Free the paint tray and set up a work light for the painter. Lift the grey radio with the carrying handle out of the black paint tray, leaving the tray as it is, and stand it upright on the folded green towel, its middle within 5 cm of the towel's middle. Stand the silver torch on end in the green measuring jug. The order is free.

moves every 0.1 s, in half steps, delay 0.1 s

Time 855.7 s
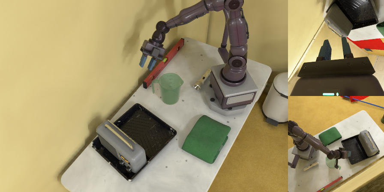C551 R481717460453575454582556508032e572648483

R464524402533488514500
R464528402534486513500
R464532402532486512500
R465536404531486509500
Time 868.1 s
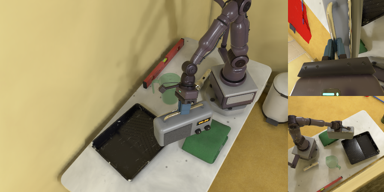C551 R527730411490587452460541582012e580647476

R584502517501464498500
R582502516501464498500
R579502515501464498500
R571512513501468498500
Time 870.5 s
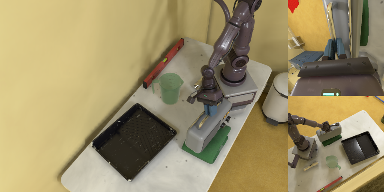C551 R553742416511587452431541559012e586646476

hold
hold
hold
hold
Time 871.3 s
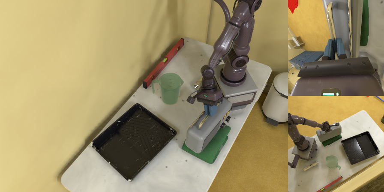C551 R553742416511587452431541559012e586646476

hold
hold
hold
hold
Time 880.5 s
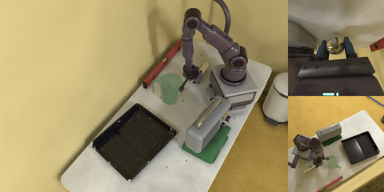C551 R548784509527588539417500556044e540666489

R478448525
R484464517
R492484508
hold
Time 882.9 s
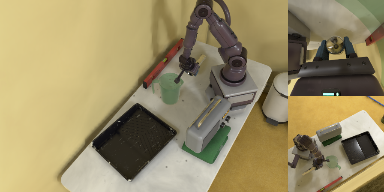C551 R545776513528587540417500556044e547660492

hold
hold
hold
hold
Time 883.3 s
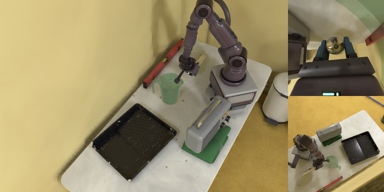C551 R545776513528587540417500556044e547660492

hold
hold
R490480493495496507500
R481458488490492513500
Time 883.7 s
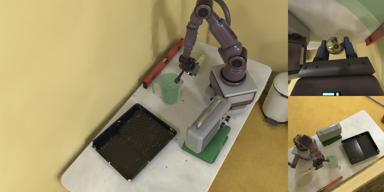C551 R544775512525588539417499556044e550659492

R474440480487488520500
R469430476483486523500
R464420471478484525500
R459412469473482527500
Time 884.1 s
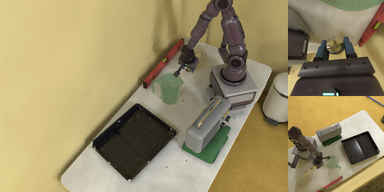C551 R538760507506596529413492548044e572649488

R458410466471482527500
R458410466469482526500
R457414464464480523500
R456416461459480524500
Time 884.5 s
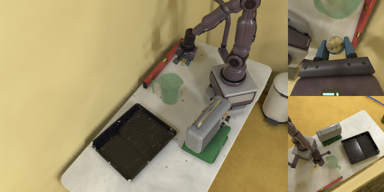C551 R529741500485599505409484539044e591646478

R458426460455480518500
R462436462453480512500
R467448466451482507500
R471458468451484503500
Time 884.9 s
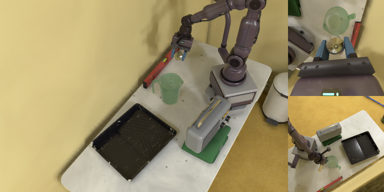C551 R521727492476592469406486531044e592646479

R474466469452484501500
R477470473452484501500
R479472473452484501500
R479476473452486499500
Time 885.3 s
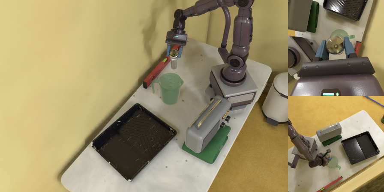C551 R515721486481574435403495523044e581647485

R480508476457488499500
R484548482464490502500
R490580489478494501500
R497596497
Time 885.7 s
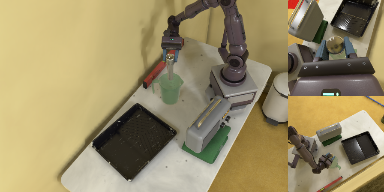C551 R512729482487554417401500516044e566651494

R500602500
R502602501
R502592501
R502580501
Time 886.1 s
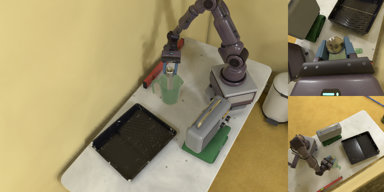C551 R512750481487554417401500516044e553660503

R500566500
R500552500
R499538502
R499524502
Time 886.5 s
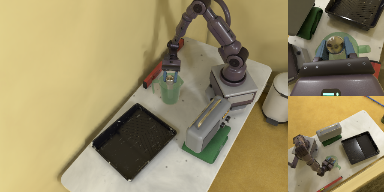C551 R512762481487555417401500516044e546667508

R500512500
hold
hold
R500502500500500500515
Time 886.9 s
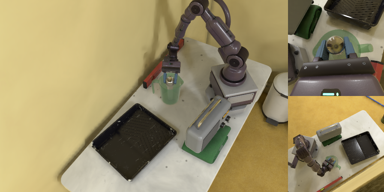C551 R512764482487555417401500516044e545668508

hold
hold
hold
R502498501
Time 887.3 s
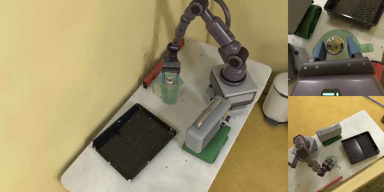C551 R512764481487555417401500516059e545668508

R502488505
R500478509
R501464513
R503452519
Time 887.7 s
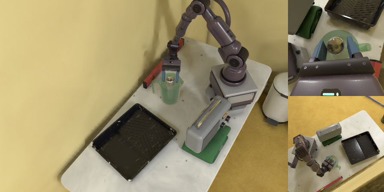C551 R512759483487555417401500516059e548665507

R504440521
R504432521
R503430519
R502436516
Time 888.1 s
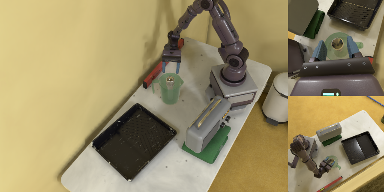C551 R513745488487555417401500516059e556658503

R500446509
R501458503
R500476500
hold
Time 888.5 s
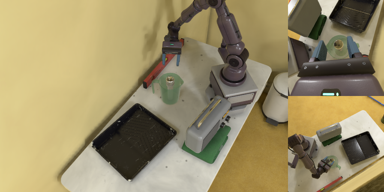C551 R513736489487555417401500516059e562654500

hold
hold
hold
hold
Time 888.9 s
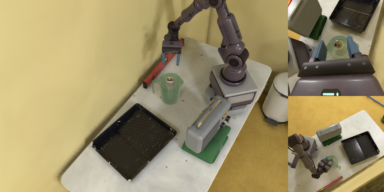C551 R513736489487555417401500516059e561654500

hold
hold
hold
hold
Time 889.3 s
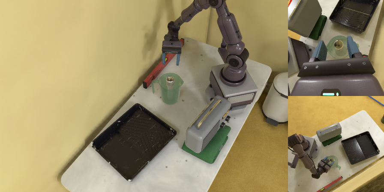C551 R513736489487555417401500516059e561654500

hold
hold
hold
hold
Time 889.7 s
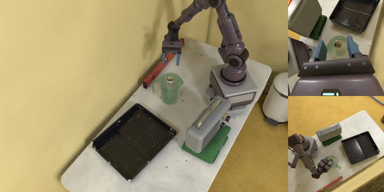C551 R513736489487555417401500516059e561654500

hold
hold
hold
hold
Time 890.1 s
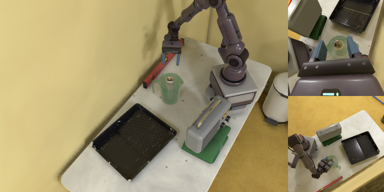C551 R513736489487555417401500516059e561654500

done
